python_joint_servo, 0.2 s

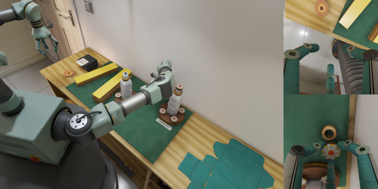R joints 95 48 -120 59 -96 82 -132, 573 -472 52, 0 0 -100, 42 -91 0, 32, tips 0 -23 146, 21 13 146, -21 13 145. L joints 121 38 -108 86 -104 115 -60, 527 244 319, 0 -1 -100, 40 -91 1, 59, tips 0 38 146, 33 -19 146, -32 -19 146. Torso joints 330. Base. Camera -202 -465 898, 65 10 -75, 20 -98 4
right.servo_j([1.651, 0.845, -2.088, 1.024, -1.684, 1.431, -2.305])
right.gripper.move(0.032)
right.move_thumb(0.000, -0.023, 0.146)
right.move_index(0.021, 0.013, 0.146)
right.move_middle(-0.021, 0.013, 0.145)
left.servo_j([2.120, 0.667, -1.885, 1.497, -1.816, 2.006, -1.042])
left.gripper.move(0.059)
left.move_thumb(0.000, 0.038, 0.146)
left.move_index(0.033, -0.019, 0.146)
left.move_middle(-0.032, -0.019, 0.146)
torso.move(0.330)
base.move(0.000, 0.000, 0.000)

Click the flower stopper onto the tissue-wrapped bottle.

right.servo_j([1.761, 0.854, -2.150, 1.068, -1.671, 1.490, -2.318])
right.gripper.move(0.017)
right.move_thumb(0.000, -0.010, 0.140)
right.move_index(0.004, 0.002, 0.137)
right.move_middle(-0.005, 0.003, 0.137)
left.servo_j([2.121, 0.668, -1.885, 1.497, -1.815, 2.007, -1.043])
left.move_thumb(0.000, 0.037, 0.146)
left.move_middle(-0.033, -0.019, 0.146)
